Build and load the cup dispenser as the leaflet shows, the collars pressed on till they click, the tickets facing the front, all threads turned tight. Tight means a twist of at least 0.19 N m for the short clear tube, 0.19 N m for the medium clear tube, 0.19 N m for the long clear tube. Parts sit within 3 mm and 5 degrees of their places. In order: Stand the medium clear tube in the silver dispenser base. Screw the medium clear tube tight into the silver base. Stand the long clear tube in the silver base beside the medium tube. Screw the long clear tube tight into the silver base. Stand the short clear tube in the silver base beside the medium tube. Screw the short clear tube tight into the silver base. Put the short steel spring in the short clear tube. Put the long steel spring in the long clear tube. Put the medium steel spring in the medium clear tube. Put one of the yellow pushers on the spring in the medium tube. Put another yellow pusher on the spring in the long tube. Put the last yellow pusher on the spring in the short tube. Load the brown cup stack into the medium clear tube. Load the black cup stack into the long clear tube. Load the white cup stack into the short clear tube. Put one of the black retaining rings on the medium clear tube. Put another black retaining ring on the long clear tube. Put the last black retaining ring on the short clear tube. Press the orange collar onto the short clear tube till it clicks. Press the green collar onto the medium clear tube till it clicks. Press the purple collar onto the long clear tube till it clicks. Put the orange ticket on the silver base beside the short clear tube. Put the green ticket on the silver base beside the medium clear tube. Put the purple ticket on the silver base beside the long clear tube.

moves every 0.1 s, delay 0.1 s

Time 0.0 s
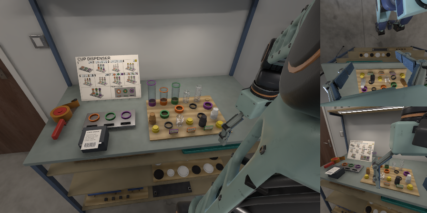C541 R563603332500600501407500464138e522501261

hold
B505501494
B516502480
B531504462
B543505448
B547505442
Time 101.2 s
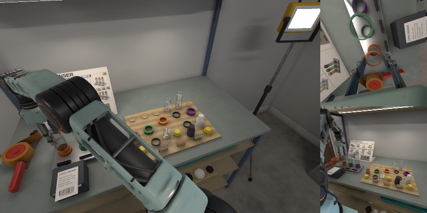C541 R378635356499600500512500401055e450550307

R500500500500554500500
R500500500500553500500
R500500500500553500500e494503491
R500500500500555500500
R500500500500555500500
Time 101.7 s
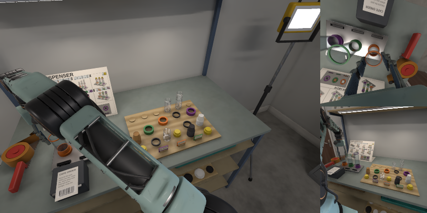C541 R378635356499600500422499437055e447551303

R500500500500554501500
R500500500500554501500
R500500500500554501500
R500500500500554501500
R500500500500554501500
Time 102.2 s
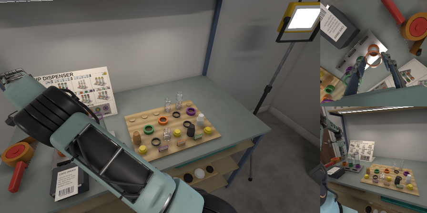C541 R378635356499600500406499535055e445552300

R500500500500554501500
R500500500500555501500
R500500500500554500500
R500500500500554500500
R500499500500554500500
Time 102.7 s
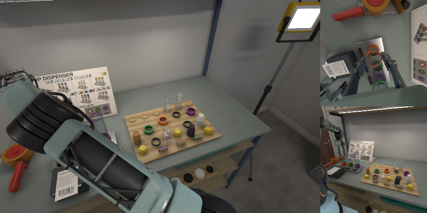C541 R378635356499600499481500598055e443553298

R500499500500551500511e494505493
R500499500500531500500
hold
R500499500500501500500
hold
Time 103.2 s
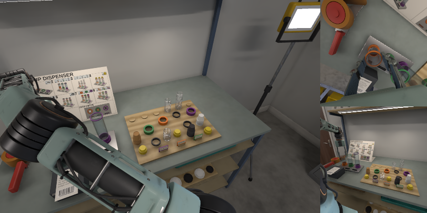C541 R378635356499600500539501592057e441554295

hold
R500501500500496500500
R500501500500477500500
R500500500500457500500
R500500500500448500500
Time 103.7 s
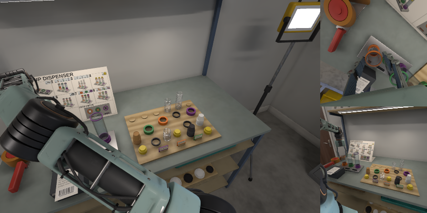C541 R378636356499600500515501599066e442554297

R500500500500447500500
R500500500500446500500
R500500500500446500500
R500500500500446500500
R500500500500446500500
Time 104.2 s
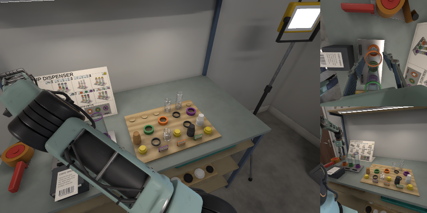C541 R378635356499600499424500565066e444552300

R500500500500446500500
R500500500500445500500e503498503
R500500500500447500500
R500500499500447500500
R500500500500446500500
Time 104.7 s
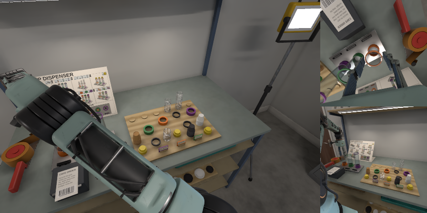C541 R378636356499600500405499469066e446551303

R500500501500445500500
R500500500500446500500
R500500500500447500500
R500500500500446500500
R500500500500446500500
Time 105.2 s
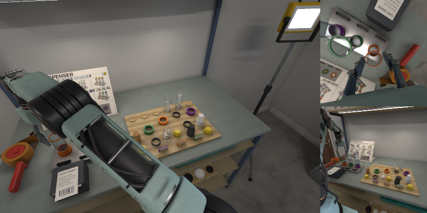C541 R378635356499600500477499403066e449550307

R500500500500446500500
R500500500500446500500
R500500500500446500500
R500500500500447500500
R500500500500446500500
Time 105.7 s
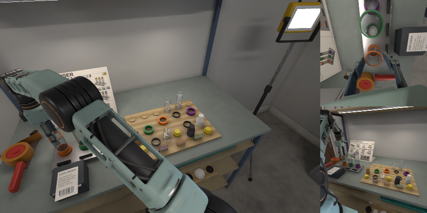C541 R378635356499600500572500430066e452550311

R500500500500446500500e503500504
R500500500500446500500
R499500500500446500500
R500501500500446500500
R500501500500450500500
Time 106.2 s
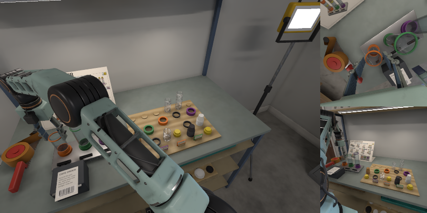C541 R377635356499600500597501525066e454551314

R500500500500468500500
hold
hold
hold
R500500500500500500478
hold
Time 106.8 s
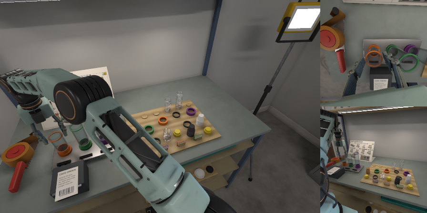C541 R377636356499600500581501559066e454551315

hold
hold
hold
hold
R500500499500512501500
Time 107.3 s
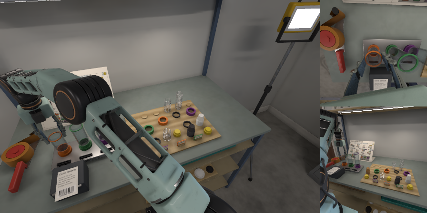C541 R378636357499600500580501559055e454551315

R500500499500533501500
R500500499499547501500
R500500499499551501500
R499500499500552501500
R499500499500553501500
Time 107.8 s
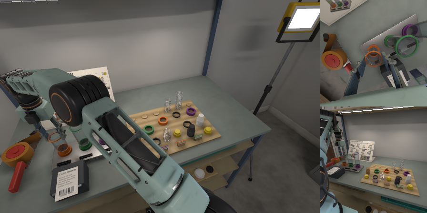C541 R378636356499600500600501492055e453550312

R499500500500552501500
R500500500500552501500
R500500500500552501500
R499500500500551501500
R499500500500552500500
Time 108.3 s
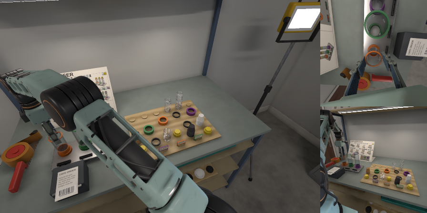C541 R378636356499600499549500413055e451550309

R499500500500552500500e493501490
R499500500500552500500
R499500500500551500500
R499500500500552500500
R500500500500552500500
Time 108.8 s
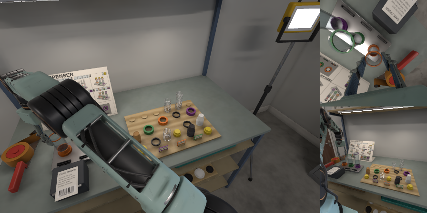C541 R378636356499600500455499411055e448550305

R500500500500552500500
R500500500500552500500
R500500500500552500500
R500500500500551500500
R500500500500551500500
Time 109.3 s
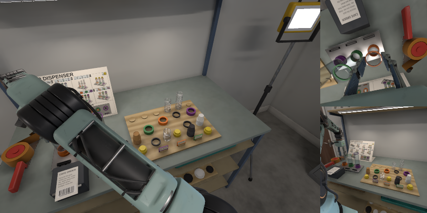C541 R378636356499600500401499489055e446551301

R500500500500551500500
R500500500500552500500
R500500500500553500500
R500499500500547500500
R500499500500539500500
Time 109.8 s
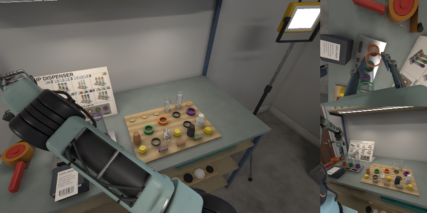C541 R378636356499600500434499575055e444553299

R500499500500534500500
R500499500500532500500
R500499500500526500500
R500499500500513500500
R500500500500500500500
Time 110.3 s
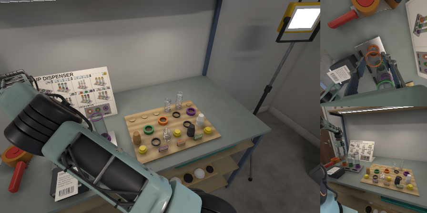C541 R377636356499600500483500598056e443554297

hold
hold
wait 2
R500500500500500500500
R500500500500507500500
R500500500500515500500
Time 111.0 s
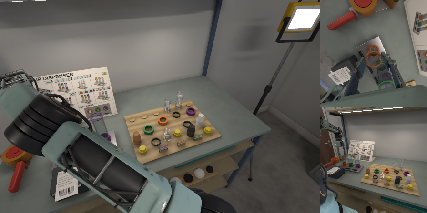C541 R377636356499600500485500599056e442554298

R501500500500513500500
hold
hold
R500500500500502500512
hold
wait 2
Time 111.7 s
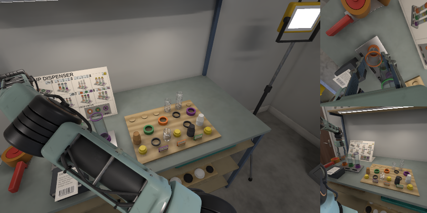C541 R377636356499600500495500600055e442554297

hold
hold
hold
R500500499
hold
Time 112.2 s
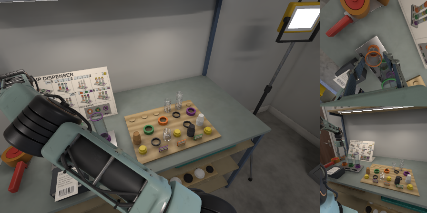C541 R377636356499600500496500600067e442554297

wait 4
R500500501
hold
hold
hold
R500500500500484500500
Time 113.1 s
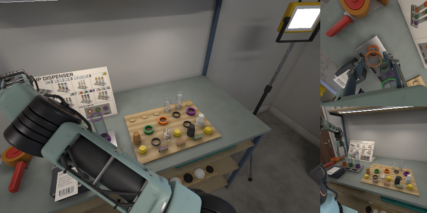C541 R377636356499600500496500600067e442554297

R500500500500469500500
R500499500500464500500
R500500500500462500500
R500500500500463500500
R500498500500466500500
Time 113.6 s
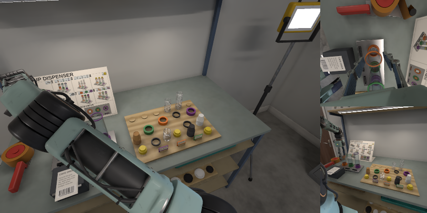C541 R377636356499600500436500577067e444553300

R500487501500478500500
R501475500500492500488
R505465498501498500500
R513462496501498500500
R527464493500495500500
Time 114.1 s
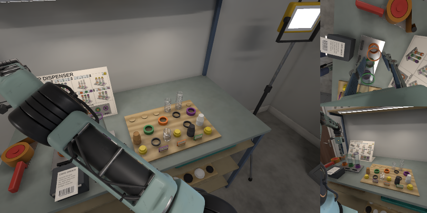C541 R380622356499600501421498561055e448545298

R542472491500493499500
R551484488501491499500e530454474
R553494486501490499500
R554501486501490499500
R554504488501489498500
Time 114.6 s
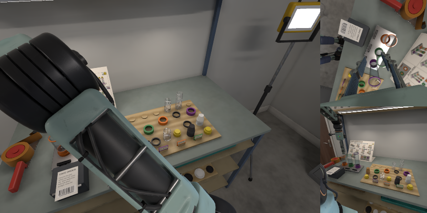C541 R406615350498600503412497547055e466521286

R554507488501488498500
R554509489502488499500
R554509492502488499500
R555510496501488498500
R554510501501488498500
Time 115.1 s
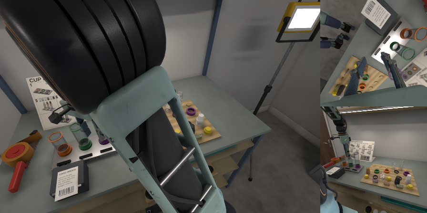C541 R436619345498600506403497526055e486508280

R554511505501488498500
R553510509502488499500
R551510514502488499500
R549510519501488499500
R548511524501488499500
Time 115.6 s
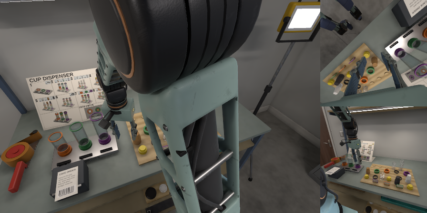C541 R464625352498600509400497502055e498505281

R546511528502488499500
R544511531502489498500
R542511533502490498500
R540512534502491499500
R538512531502492500500e498509527
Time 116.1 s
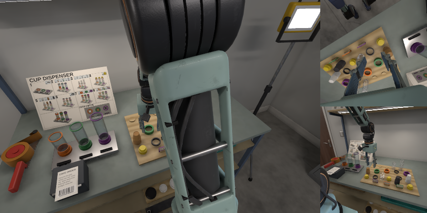C541 R489631369497599512402499482055e499508292

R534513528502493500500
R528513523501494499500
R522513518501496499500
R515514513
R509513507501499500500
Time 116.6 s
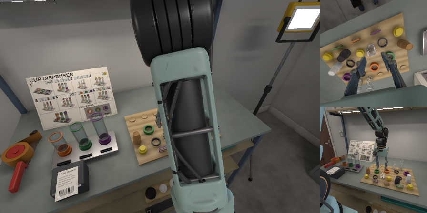C541 R503639381496599513404500473055e499513305

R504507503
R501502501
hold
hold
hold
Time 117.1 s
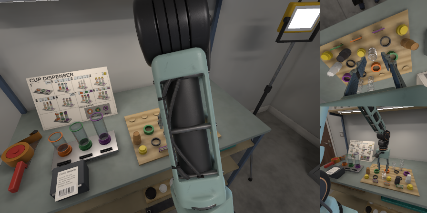C541 R504641382496599513404500473055e499514307

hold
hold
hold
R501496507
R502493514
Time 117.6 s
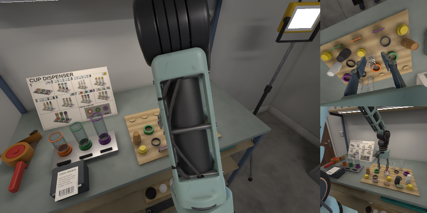C541 R504640383496599513404500473055e499514307

R502497520
R502502524
R502504524
R502503521
R502502516
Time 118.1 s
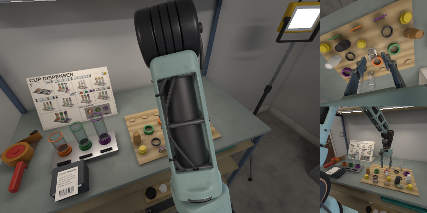C541 R505640395496599513404500473055e499519315

R502502512
R501501507
hold
R500500500
hold
R500502500
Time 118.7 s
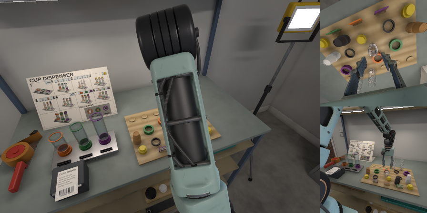C541 R505641398496599513404500473055e499521317

R500511500
R500521501
R500522501
R500517501
R500508500
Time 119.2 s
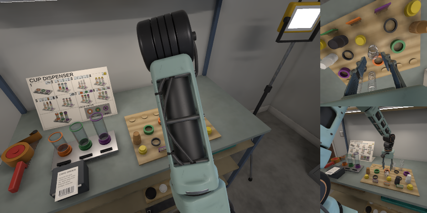C541 R505649398496599513404500473055e498524322

hold
R500500500
R500500501500500500475
hold
R500500500
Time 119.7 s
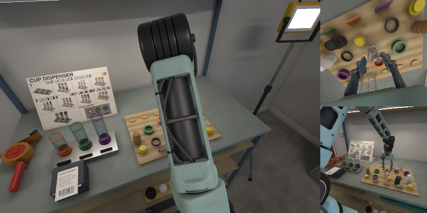C541 R505650399496599513404500473049e498525322

hold
hold
hold
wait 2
R500490500
R498480499
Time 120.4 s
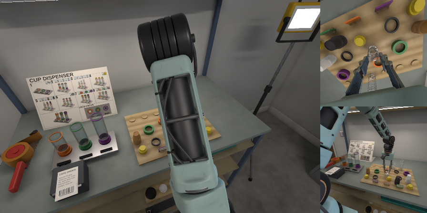C541 R505650398496599513404500473040e498524321

R492474493
R485473487
R474474480500499499500
R466477474
R462481470500499500500
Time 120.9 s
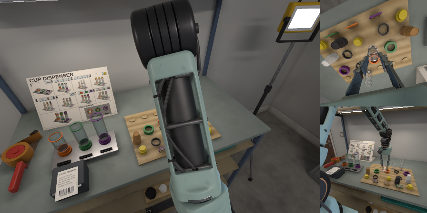C541 R497636392496599514404500472040e496515308

R460484469499498500500e491487469
R459486469499498500500e492489471
R458487468499498500500e496490473
R459488468e498491475
R459489470499498500500e498494478
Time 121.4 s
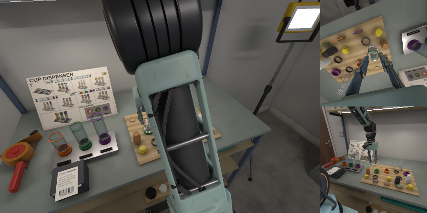C541 R474627374496599514405501469040e493509292

R457489472500497500500e497495481
R455489474
R454489475499498501500
R453489476499498501500
R453488479500498500500
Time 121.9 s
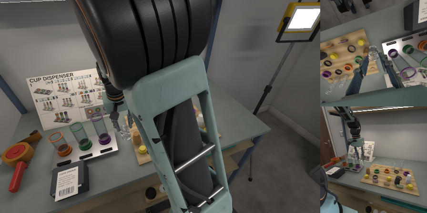C541 R450621359496599513406501466040e490507283

R452488480500497500500
R451488482
R450488483500498501500
R450488486500498501500
R449489488500498500500
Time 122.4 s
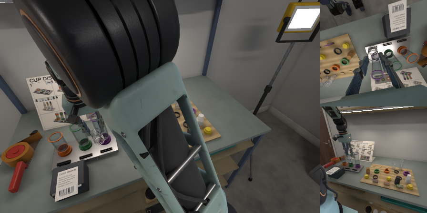C541 R424615348495599513408501462040e482510281

R448490491500498500500
R448491494500498501500
R448493499500498501500e468522505
R449495504500498501500e465526508
R454500511
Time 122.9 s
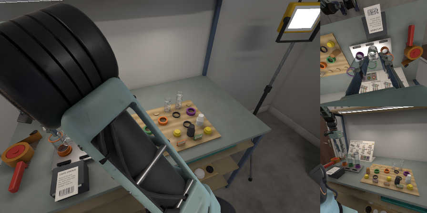C541 R395609345495599512409501459040e464521284

R461503518501499501500
R471506522
R479506521500499501500
R487506519
R492505515
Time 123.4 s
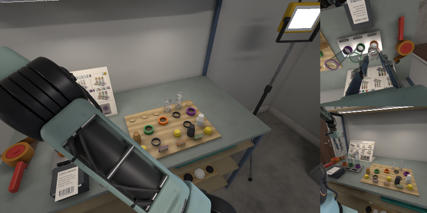C541 R378612354495599512410501457040e452537294

R496503509
hold
R500500500
hold
R500501500
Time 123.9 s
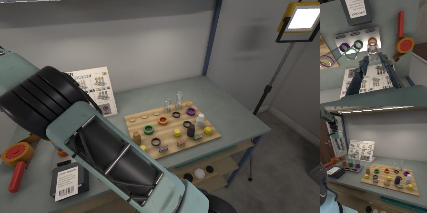C541 R377613357494599512410500457040e451539296

R501504500
R501508500500500501500
R500509500
R500506500
R500503500
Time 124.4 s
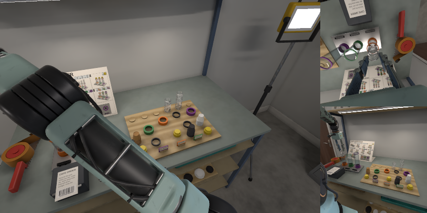C541 R377616357493599513410499457040e451538295

hold
hold
R501509500
R501518500
R500523500
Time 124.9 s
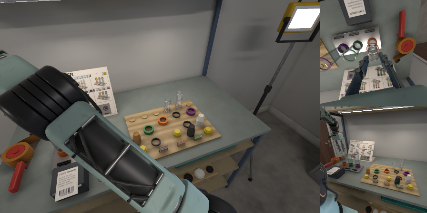C541 R377619357494599512410500457040e451539295

R500522500
R500519500
R500514500500500500515
R500507500
R500502500
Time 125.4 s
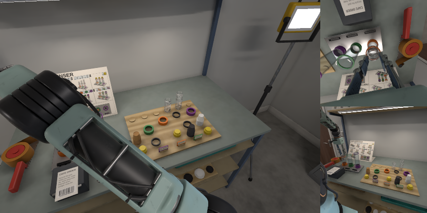C541 R377629357494599512410500457045e450541296

hold
hold
hold
R502488502
R505476504
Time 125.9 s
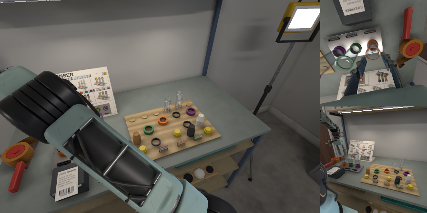C541 R378628358494599512410500457055e450540296

R514469511
R523470518
R532475525501500500500
R538481530
R542489532501500500500
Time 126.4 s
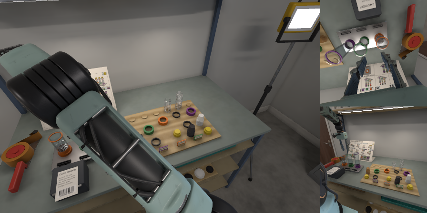C541 R391613369493599514410500457055e459532299

R543495533
R544498534501500500500
R544499535
R544502533501500501500e515495511
R543503533502500501500
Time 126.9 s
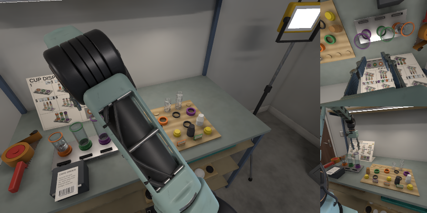C541 R415612387492598515410499457055e469527305

R545503532
R545503531501500500500
R546504531502500500500
R546503530
R547503528501500500500
